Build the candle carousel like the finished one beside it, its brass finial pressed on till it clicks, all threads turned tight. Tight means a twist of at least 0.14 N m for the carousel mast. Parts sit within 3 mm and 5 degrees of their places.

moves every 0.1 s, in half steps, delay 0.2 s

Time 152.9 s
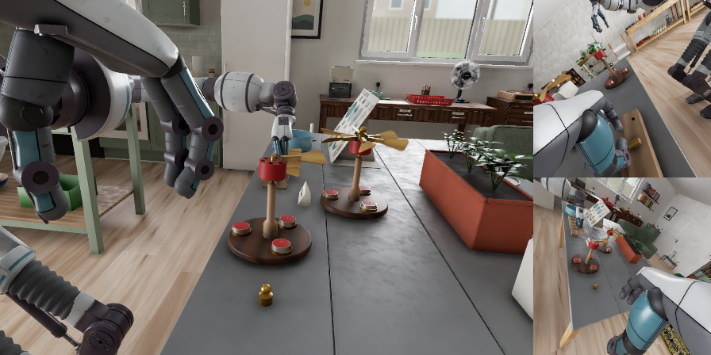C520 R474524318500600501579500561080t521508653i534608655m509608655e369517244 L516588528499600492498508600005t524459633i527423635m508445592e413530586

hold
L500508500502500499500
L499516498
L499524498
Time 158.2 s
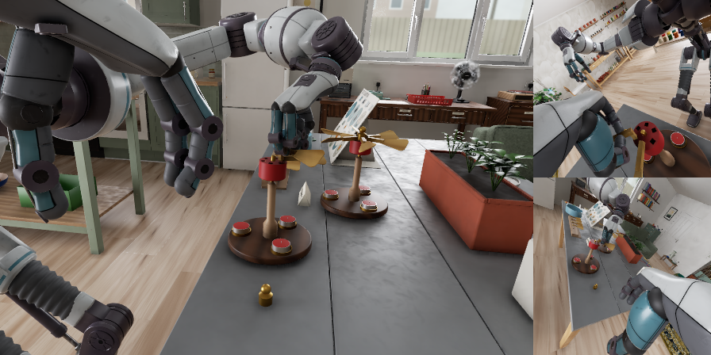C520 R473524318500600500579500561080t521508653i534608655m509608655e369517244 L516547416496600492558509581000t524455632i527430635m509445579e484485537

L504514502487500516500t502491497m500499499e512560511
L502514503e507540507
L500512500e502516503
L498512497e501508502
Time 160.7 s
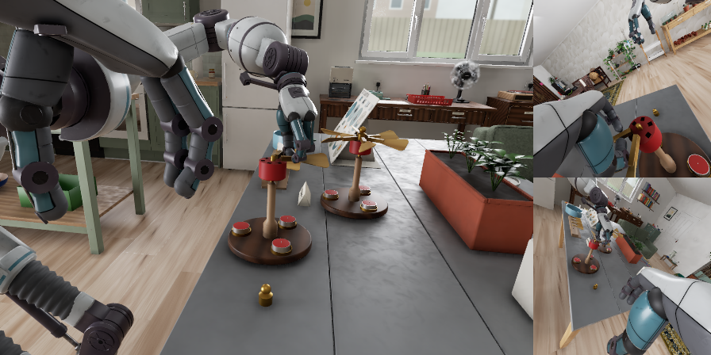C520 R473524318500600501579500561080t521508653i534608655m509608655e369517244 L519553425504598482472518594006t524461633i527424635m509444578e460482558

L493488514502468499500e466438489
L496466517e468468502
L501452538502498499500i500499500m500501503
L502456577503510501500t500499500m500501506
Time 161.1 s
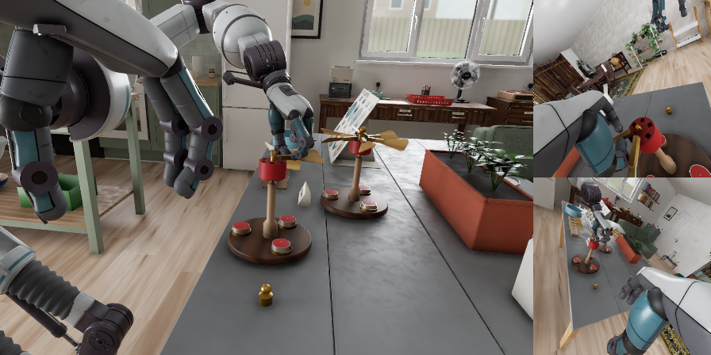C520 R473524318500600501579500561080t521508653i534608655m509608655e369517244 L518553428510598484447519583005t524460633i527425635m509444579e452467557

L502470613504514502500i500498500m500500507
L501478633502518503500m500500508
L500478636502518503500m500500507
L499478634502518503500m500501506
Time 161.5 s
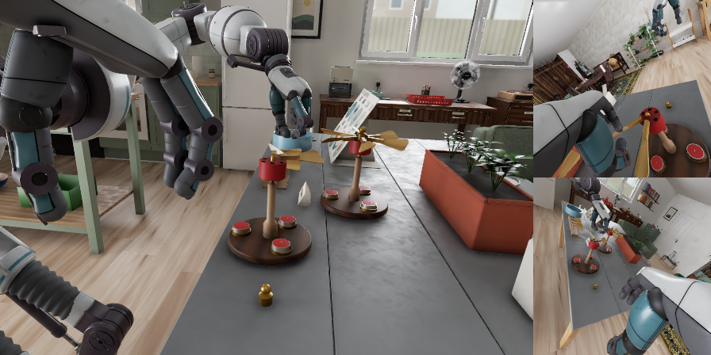C520 R473524318500600501579500561080t521508653i534608655m509608655e369517244 L518544445509599485451517585005t524460633i527424635m509445586e441477568

L501478633505518504500
L500486636507518503500
L501494638507518503500
L500506636505516504500
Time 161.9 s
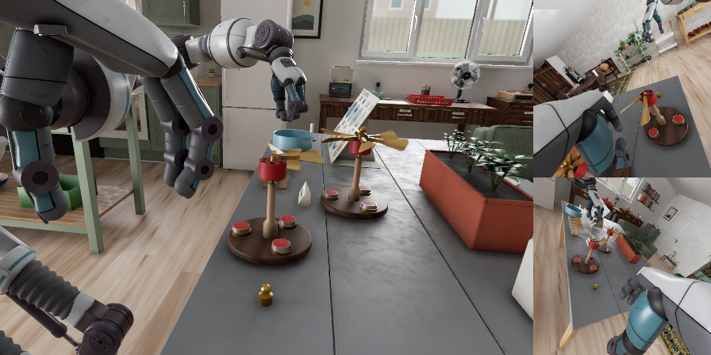C520 R473524318500600501579500561080t521508653i534608655m509608655e369517244 L518539472506599485461516591005t524460633i527423635m509446592e427500581

L500518629507516503500
L501548616507518503500
L502576606507518503500
L502594599507518503500
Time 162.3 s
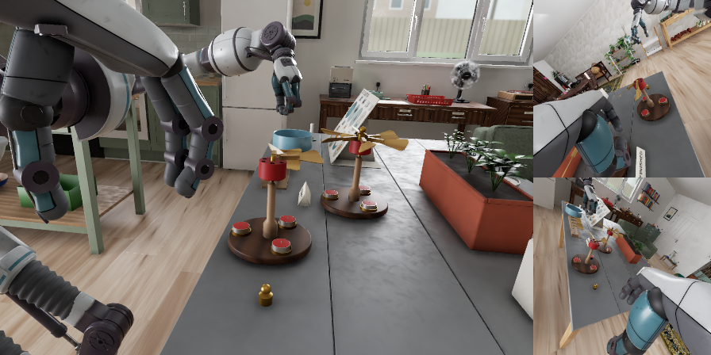C520 R473524318500600501579500561080t521508653i534608655m509608655e369517244 L518540495504599487470514594005t524459633i527423635m509446593e419516585

L502598599506516501500
L501600597506516501500
L501600597507516500500
L503598596508518502500
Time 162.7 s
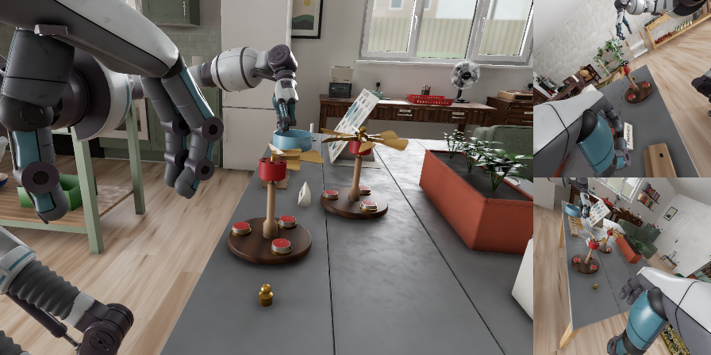C520 R474524318500600501579500561080t521508653i534608655m509608655e369517244 L518559518501599489483511598005t524459633i527423635m509446593e414526586

L503598593508516502500e498494501
L502600584506514501500
L500590567506512501500
L499554539
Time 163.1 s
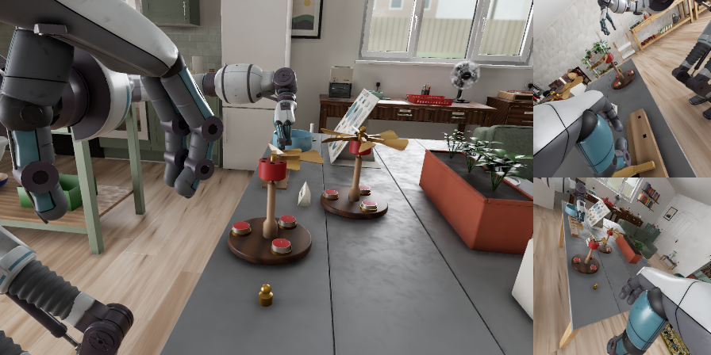C520 R473524318500600501579500561080t521508653i534608655m509608655e369517244 L518576535500600492493508599005t524459633i527423635m509446593e412530586

hold
hold
L502498499
hold
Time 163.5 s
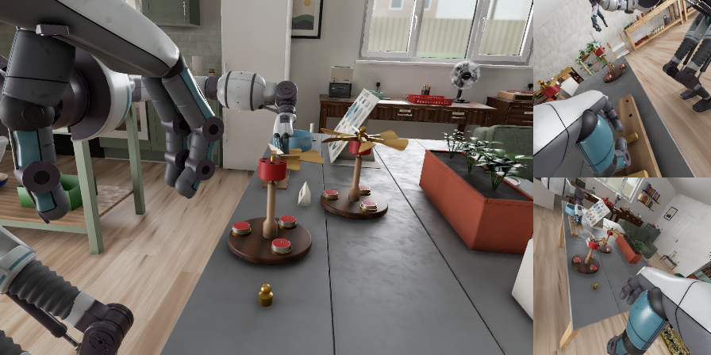C520 R474524318500600500579500561080t521508653i534608655m509608655e369517244 L518588544499600494499506600005t524459633i527423635m509446593e413528586

L501508502
L500514500
L501520497
L501524497
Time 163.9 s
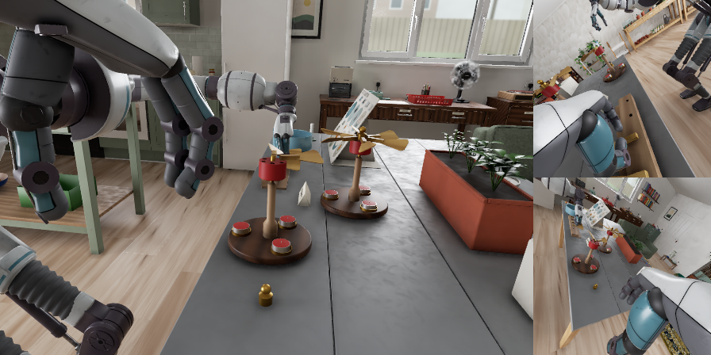C520 R474524318500600501579500561080t521508653i534608655m509608655e369517244 L518589544499600494499506600005t524459633i527423635m509446593e413528586

L500524500
L501518502
hold
L500504500t500500501
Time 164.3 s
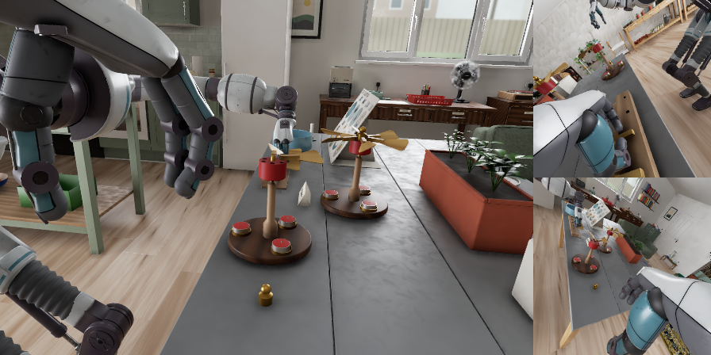C520 R474524318500600500579500561080t521508653i534608655m509608655e369517244 L518594544499600494499506600005t524459633i527423635m509446593e414528586

Lt500501501
hold
Lt500501501
Lt500499501i500502500
Lt500496501i500505501
hold
Li500505500
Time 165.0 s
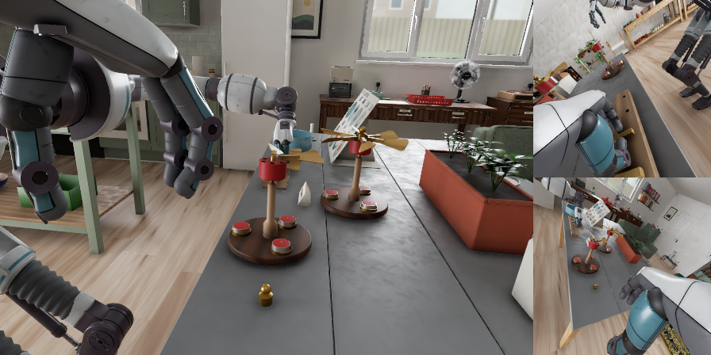C520 R473524318500600501579500561080t521508653i534608655m509608655e369517244 L518594544499600494499506600004t524459633i527423635m509446593e414527586

Lt500497500i501505500
Lt500501500i500501500
Lt501497498i501504498m500500499
Lt501493496i501507496m500501496
L500502500t502491495i502509495
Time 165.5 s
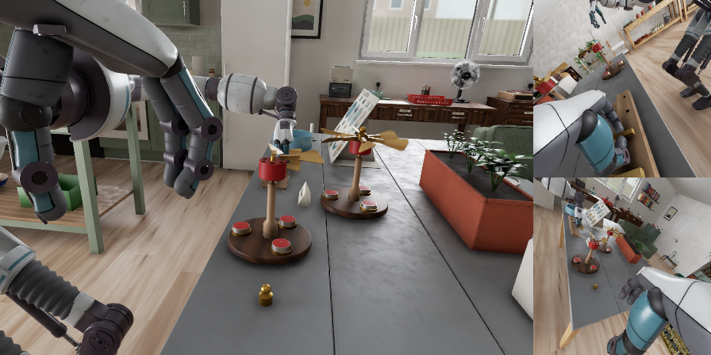C520 R473524318500600501579500561080t521508653i534608655m509608655e369517244 L518594544499600494499506600000t524456633i527429636m509446593e414527586

L498492501t501491496m500500496
L498480501t501490496i502509496m500500496
L499468498m500500496
L500458493500502500500m500500496
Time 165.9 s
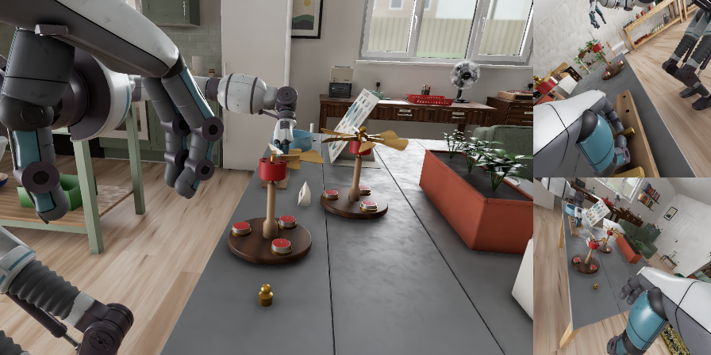C520 R474524318500600500579500561080t521508653i534608655m509608655e369517244 L518593544499600494499506600000t525455632i528430635m509446588e414527586

L498444475500504500500
L500430452500506500500m500500496
L501418428500510500500
L500414412499512498500m500500497
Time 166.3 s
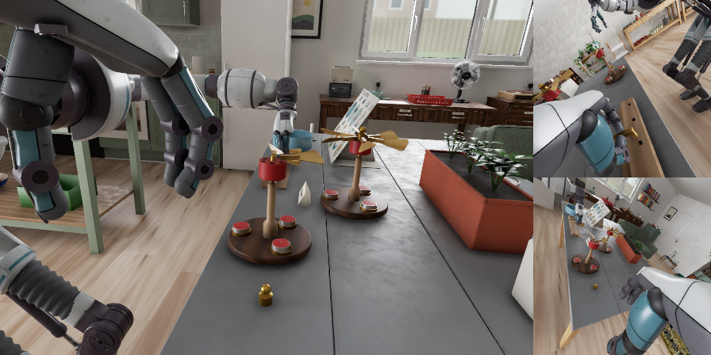C520 R474524318500600500579500561080t521508653i534608655m509608655e369517244 L518584541499600494500506600000t525455633i528430635m509446584e414528586

L497414404499512498500m500499498
L497416404497512499500
L498416406497512499500e537436488
L500414405497512499500i501510495m500499499e540432484
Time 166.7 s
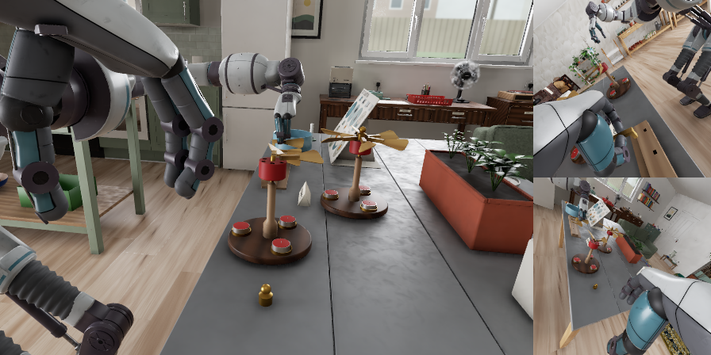C520 R474524318500600500579500561080t521508653i534608655m509608655e369517244 L518569526500600494507506600000t525455633i528430635m509446580e418519585

L499414403497512499500e542430480
L499418400497512499500
L499430396497512499500
L499448388497512499500
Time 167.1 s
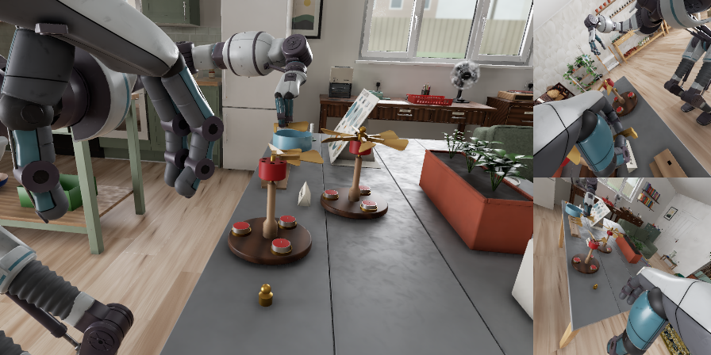C520 R474524318500600500579500561080t521508653i534608655m509608655e369517244 L518549504500600494517506598000t524455633i527430635m509444579e426505582

L499472381497512499500
L499492374497512499500
L501500370497512499500
L499502370497512499500
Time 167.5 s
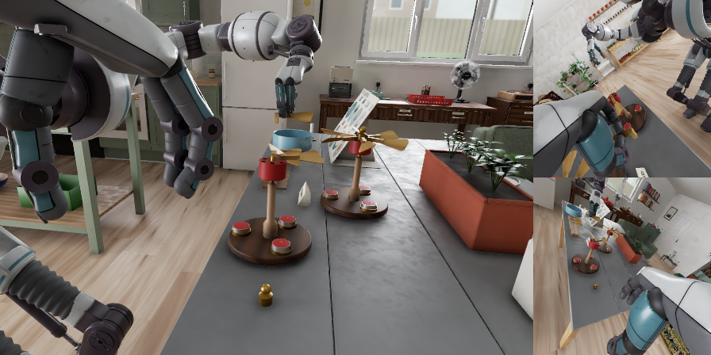C520 R473524318500600500579500561080t521508653i534608655m509608655e369517244 L518540481499600493525507597000t524455633i527430635m509444579e437489575

L499500370496512498500
L499502370494512499500
L500500369494512499500e579480434
L501500370497512499500e587508436
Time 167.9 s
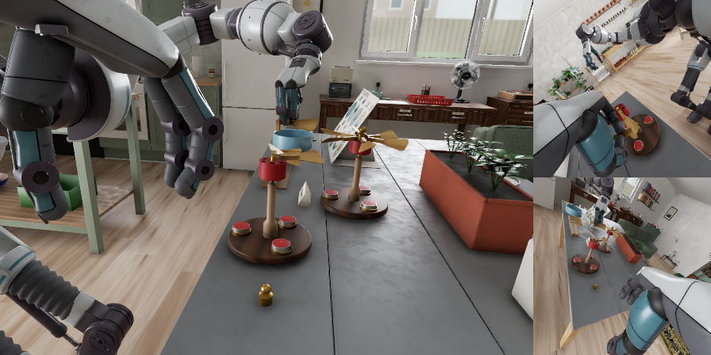C520 R474524318500600500579500561080t521508653i534608655m509608655e369517244 L517540455499600493533507594000t524455633i527430635m509444579e451477563

L501502370496512498500e590526437
L501510380496512498500e584532438
L501532406496510498500e571544451
L500546438497508499500e552542466
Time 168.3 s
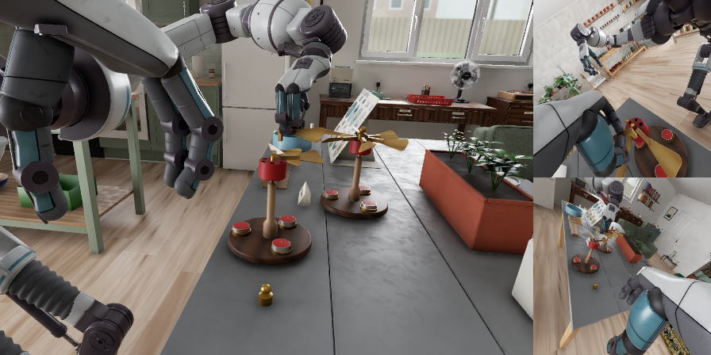C520 R474524318500600500579500561080t521508653i534608655m509608655e369517244 L517540428499600492541508591000t524455633i527430635m509444579e468475549

L503536472
L503514493
hold
L498500501497500499500
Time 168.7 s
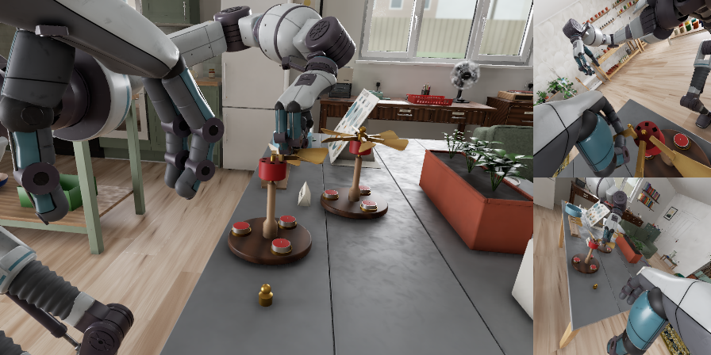C520 R474524318500600500579500561080t521508653i534608655m509608655e369517244 L517547417498600492546508588000t524455633i527430635m509444579e479481540

hold
hold
L503502501498500504500
L504506499495500510500e511530502
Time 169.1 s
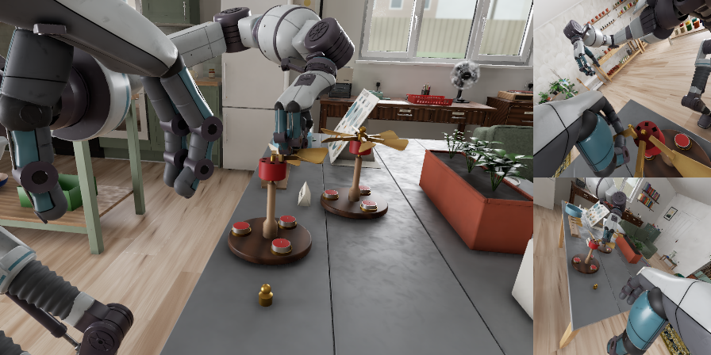C520 R473524318500600501579500561080t521508653i534608655m509608655e369517244 L517547417499599490546510588000t524455633i527430635m509444579e479482541

L504512499495500510500e514536500
L503514501e511534502
L503512501e507520500
L500512500e504512499
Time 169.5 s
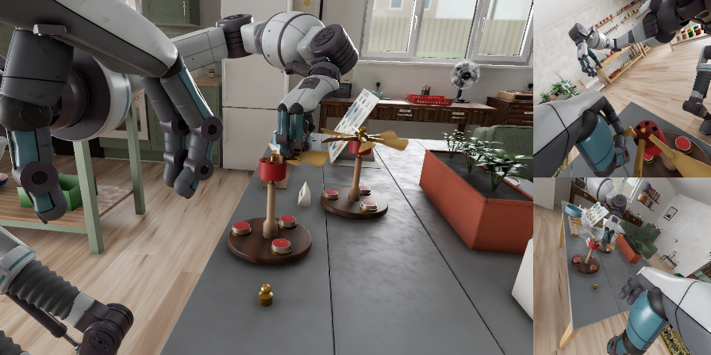C520 R473524318500600501579500561080t521508653i534608655m509608655e369517244 L517548417494599488545514588000t524455633i527430635m509444579e481486541

L500514500e503506498
L500516500e503506498
L500514500e503506498
L500510500e503506498
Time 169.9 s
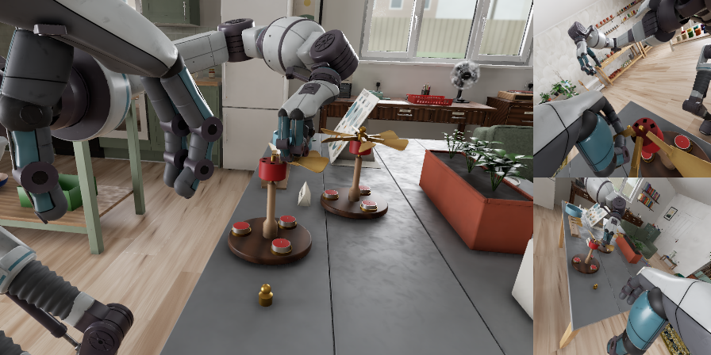C520 R473524318500600501579500561080t521508653i534608655m509608655e369517244 L517551417493599487545514588000t524455633i527430635m509444579e482489541

L500506500
hold
hold
L501500502500494500500t502492497i502509495
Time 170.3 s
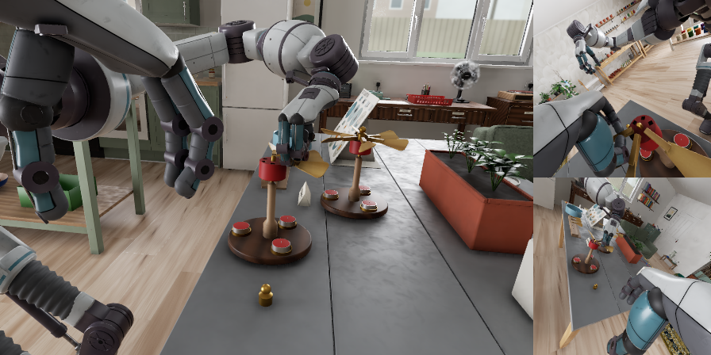C520 R474524318500600500579500561080t521508653i534608655m509608655e369517244 L517553417493599487545514588000t524455633i527430635m509444579e482490541

L503498505500488500500t501496499i501504498
L505498511500474500500t500501500i500500501
L505500516500462500500i500499500
L505500523500446500500
L506500527502436499500t500501499i500499499
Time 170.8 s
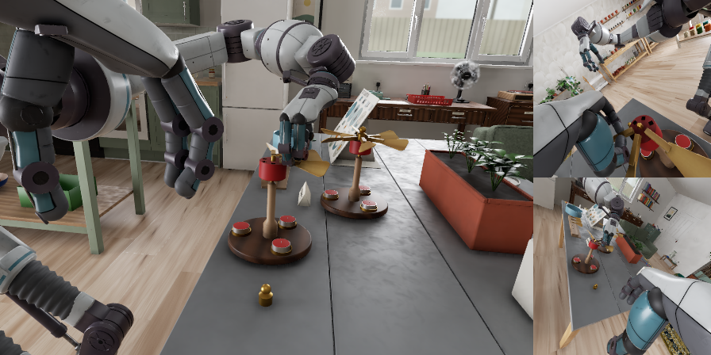C520 R474524318500600501579500561080t521508653i534608655m509608655e369517244 L518553417494599487537514592000t525455633i527429636m509444579e480490544

L502498529501432497500t500502500i500498500
L500498529499434498500t500504500i499496500
L496500524499440498500
L495500522502444499500
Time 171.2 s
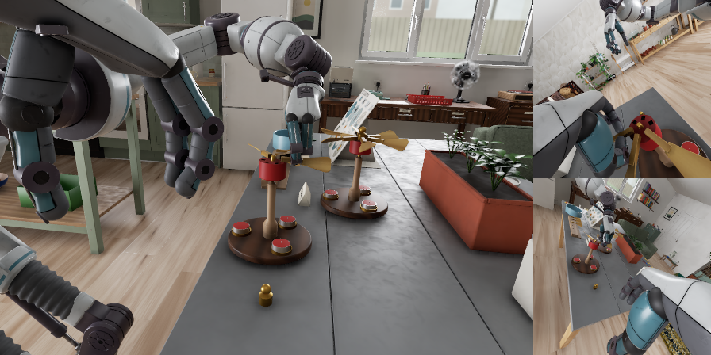C520 R474524318500600501579500561080t521508653i534608655m509608655e369517244 L520553422499599487503513599000t524457633i527428636m509444579e468483553

L495500518502450499500
L494500513501458497500m500500501e452388462
L494492513501470497500m500501502e457404463
L495470515m500501503
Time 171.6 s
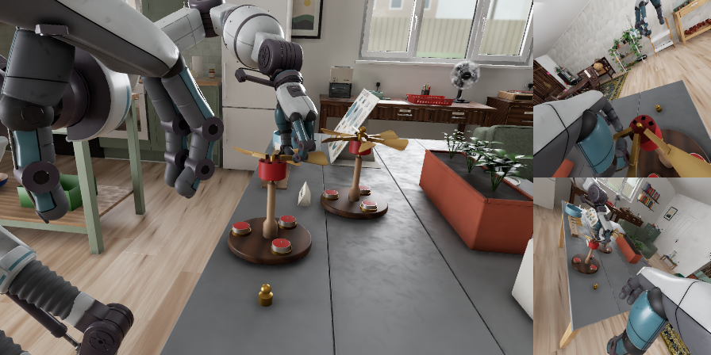C520 R474524318500600501579500561080t521508653i534608655m509608655e369517244 L519553427505599488459513590006t524460633i526424636m509444579e456468554

L499454532502498499500t500499500m500501505e462504530
L502462573503506501500m500500507e447540561
L504478609501512502500m500500508e434576586
L503488629502514503500m500500507e432614601
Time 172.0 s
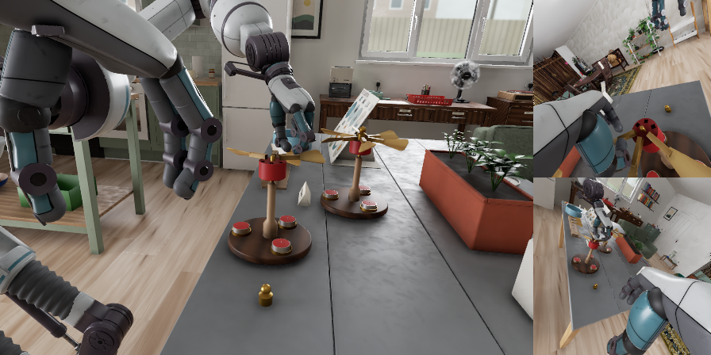C520 R473524318500600501579500561080t521508653i534608655m509608655e369517244 L518548431508599489448514584005t524460633i526424636m509446582e448458553

L504490634502516503500m500500505e436632596
L505490635504516502500e437624579
L502492635504516502500m500500502
L502492635504516502500
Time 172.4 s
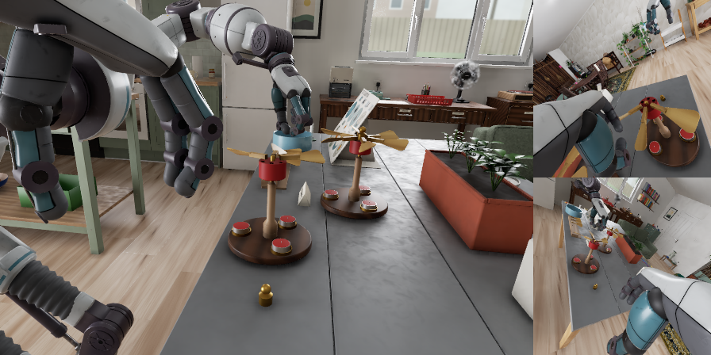C520 R473524318500600501579500561080t521508653i534608655m509608655e369517244 L519544455506599489455513588004t524460633i526424636m509446591e435478571

L502494635504516502500
L503496636504516502500
L502502635505514504500
L502512632505514504500
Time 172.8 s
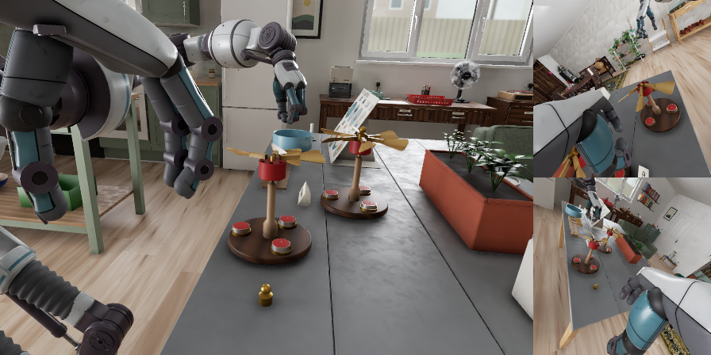C520 R473524318500600501579500561080t521508653i534608655m509608655e369517244 L519543481505599489465512593004t524460633i526424636m509446593e423502582

L503528625504516502500
L503552618504516502500
L503574610506516501500
L504586605507514503500
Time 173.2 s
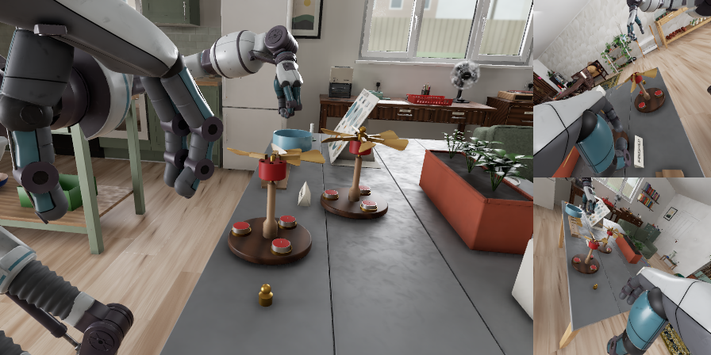C520 R473524318500600501579500561080t521508653i534608655m509608655e369517244 L520544507503599489474511596004t524460633i526424636m509446593e417519585

L503588603507514503500
L501588604506516501500
L502586606506516501500
L502586606504514502500
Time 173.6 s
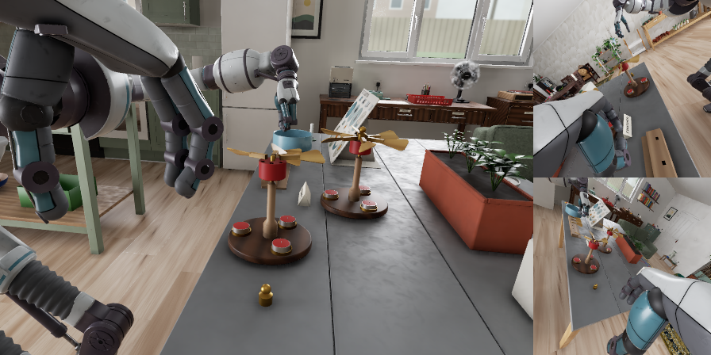C520 R474524318500600501579500561080t521508653i534608655m509608655e369517244 L520558526501600491483509598004t524460633i526424636m509446593e414530586

L504586602504514502500e506474501
L502590592506514501500e510464501
L503582574506512501500e515458497
L501552545e511474498
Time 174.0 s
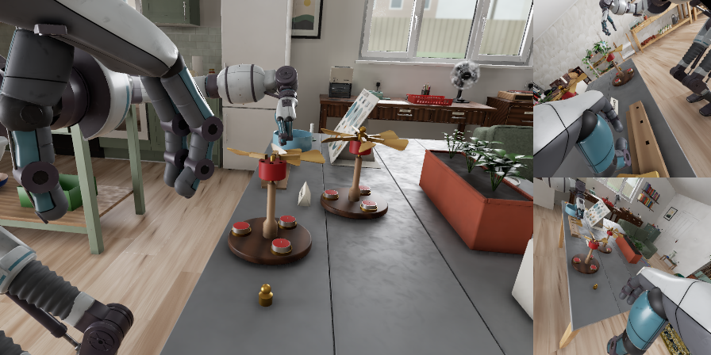C520 R473524318500600501579500561080t521508653i534608655m509608655e369517244 L520575547500600492493508599004t524460633i526424636m509446593e413532586

Le504486499
hold
L499500498502500499500
hold
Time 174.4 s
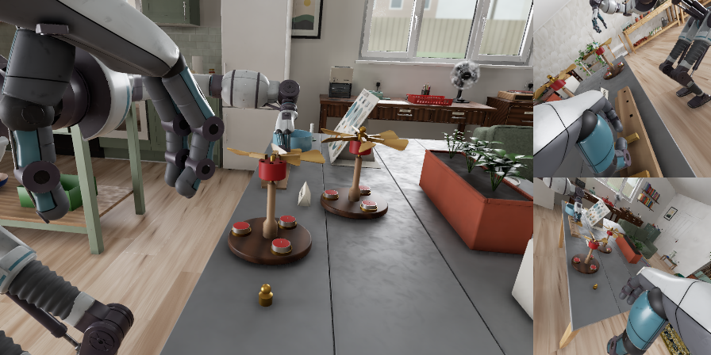C520 R474524318500600500579500561080t521508653i534608655m509608655e369517244 L520588560498600493500507600004t524460633i526424636m509446593e416526586

hold
L501502502
L500508500
L500514500
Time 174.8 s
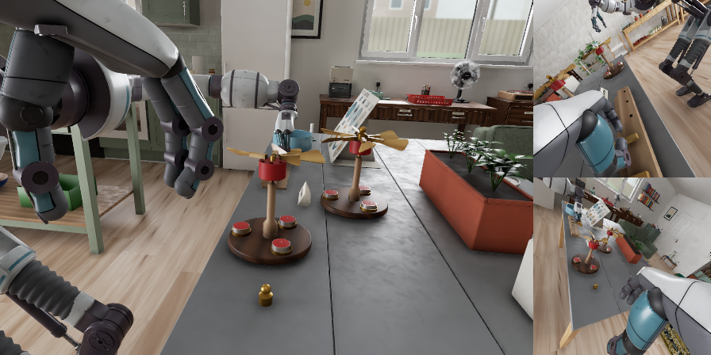C520 R474524318500600501579500561080t521508653i534608655m509608655e369517244 L520588559499600494500506600004t524460633i526424636m509446593e415527586

L500522500
L500524500
L500522500
L502516499
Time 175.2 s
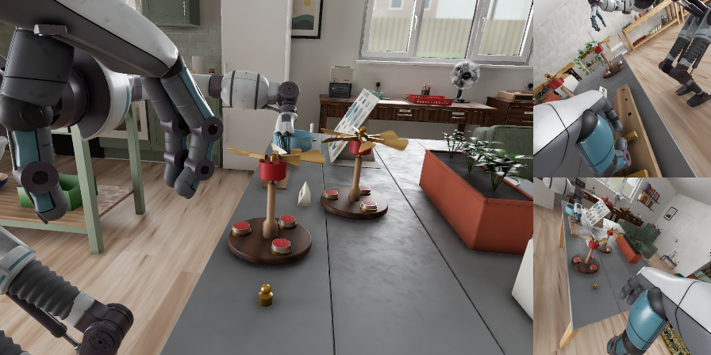C520 R473524318500600501579500561080t521508653i534608655m509608655e369517244 L520590559499600494500506600004t524460633i526424636m509446593e416526586

hold
L500504500t500500501
Li500499500
hold
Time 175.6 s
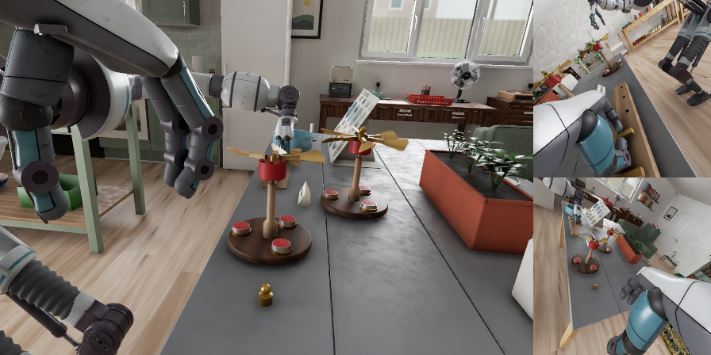C520 R473524318500600501579500561080t521508653i534608655m509608655e369517244 L520594559499600494500506600004t524460633i526424635m509446593e417524586

Lt500501501
Lt500498501i501504500
Lt500496501
Li501505500
Lt500496500i500505500
Lt500502500i500502500
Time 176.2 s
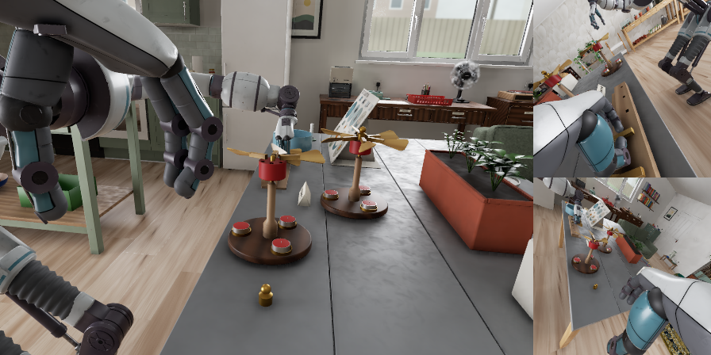C520 R473524318500600501579500561080t521508653i534608655m509608655e369517244 L520594560499600494500506600001t524458633i527426635m509446593e417524586

Lt500498498i500503498m500500499
Lt501494497i501506497m500500496
Lt501490496i501508496
L500496500m500500496
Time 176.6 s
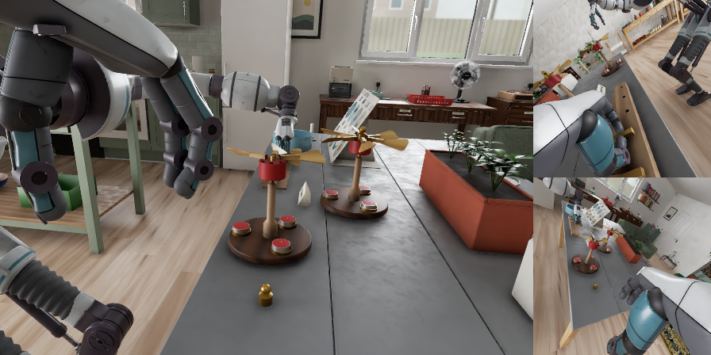C520 R473524318500600501579500561080t521508653i534608655m509608655e369517244 L520594559499600494500506600000t524457633i527429635m509446593e417524586

L500488500t501490496i502509496m500500496
L500476500m500500496
L500468500m500500496
L500456488m500500496
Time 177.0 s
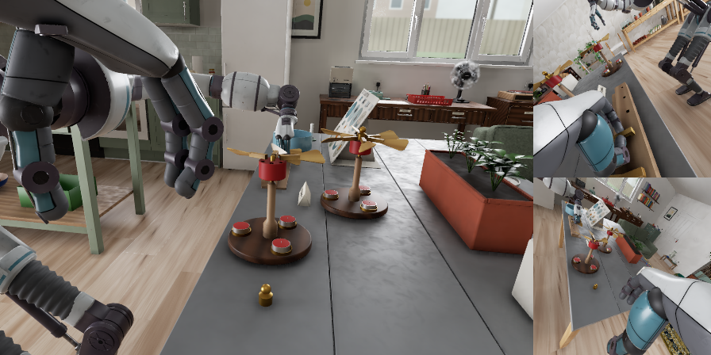C520 R474524318500600501579500561080t521508653i534608655m509608655e369517244 L520593560499600494500506600000t524455632i527430635m509446588e416525586

L497442466500504500500
L498428442500508500500m500500496
L497420418500510500500
L496418402499512498500
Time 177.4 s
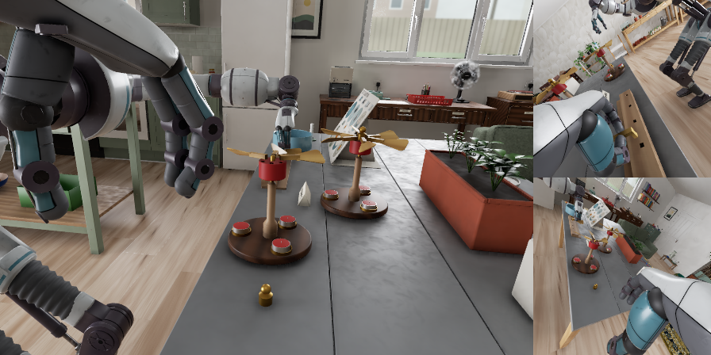C520 R474524318500600500579500561080t521508653i534608655m509608655e369517244 L520583555499600494502506600000t524455632i528430635m509446582e415528586

L496418398498512497500m500499498
L497420400499512498500e518436495
L497420400499512498500
L497420397497514499500
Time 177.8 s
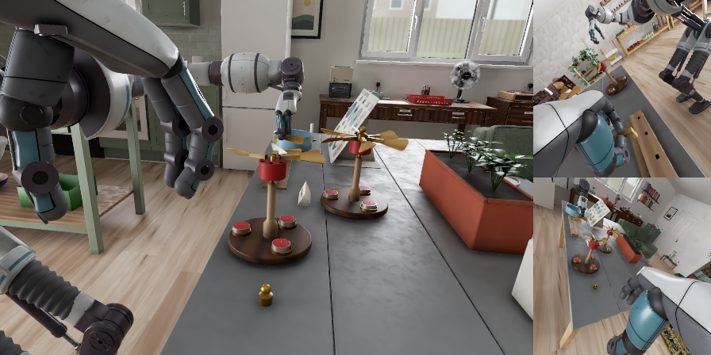C520 R473524318500600500579500561080t521508653i534608655m509608655e369517244 L520566536500600494510505599000t524455632i528430635m509445579e418519585

L497418397496514498500
L496420395496512498500
L497426392496512498500
L496442388497512499500
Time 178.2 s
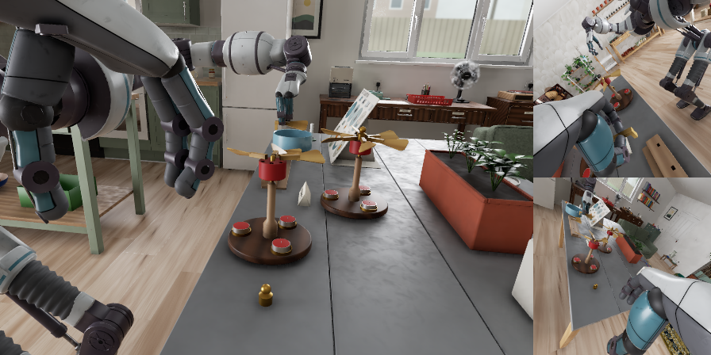C520 R474524318500600500579500561080t521508653i534608655m509608655e369517244 L519550516501600494519505598000t524455632i528430635m509445579e423503582

L498468380497512499500
L498488372497512499500
L498498368496514498500
L498500368496514498500
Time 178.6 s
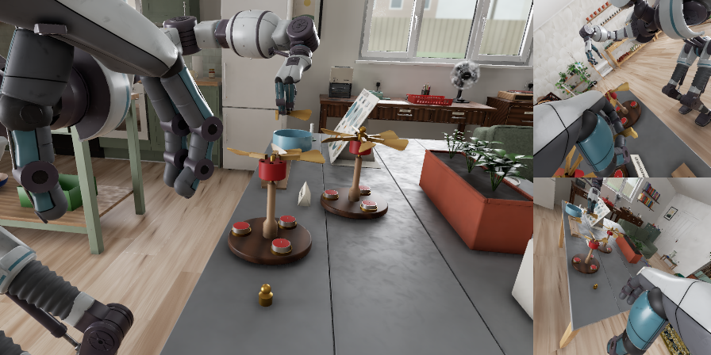C520 R473524318500600500579500561080t521508653i534608655m509608655e369517244 L518540496501600494526506596000t524455632i528430635m509445579e431486576

L498500368494512499500e568466451
L498500368494512499500e574484452
L499502370496512498500e578498451
L499502370496512498500e582506449
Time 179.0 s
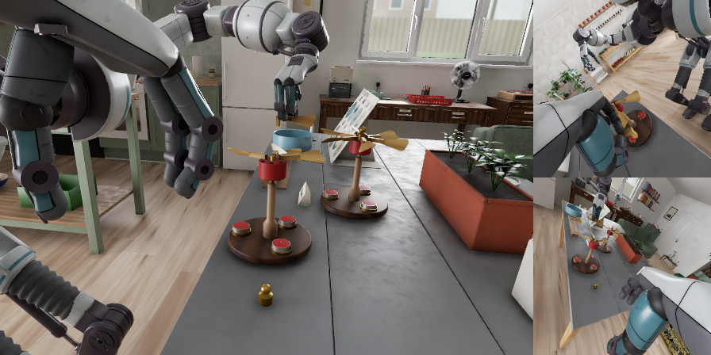C520 R473524318500600500579500561080t521508653i534608655m509608655e369517244 L518540466501600493536507593000t524455632i528430635m509445579e444474565

L498502368494512499500e583508444
L498500368494512499500e583514441
L498500368496512498500e588522433
L499514384496512498500e583540441
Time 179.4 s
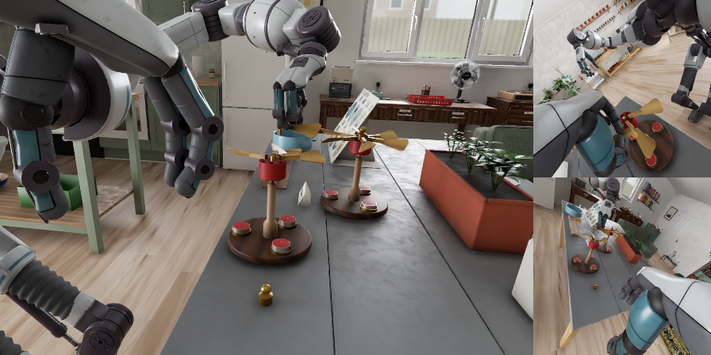C520 R474524318500600500579500561080t521508653i534608655m509608655e369517244 L517540440501600491544507590000t524455632i528430635m509445579e460473554

L500542412496510498500e567540452
L501548447496506501500
L502528477
hold
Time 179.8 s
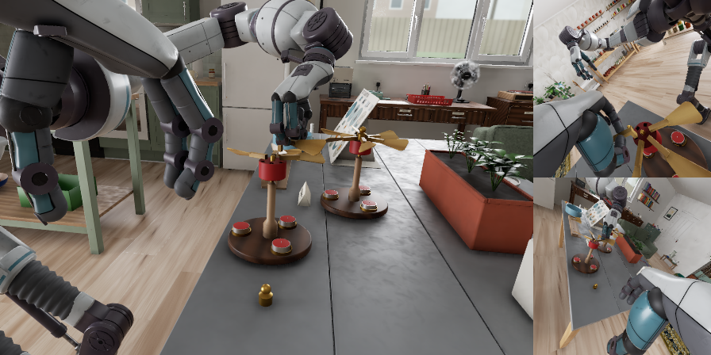C520 R474524318500600500579500561080t521508653i534608655m509608655e369517244 L516543420501600491550507586000t524455632i528430635m509445579e477479542

hold
L500502500499500498500
hold
hold
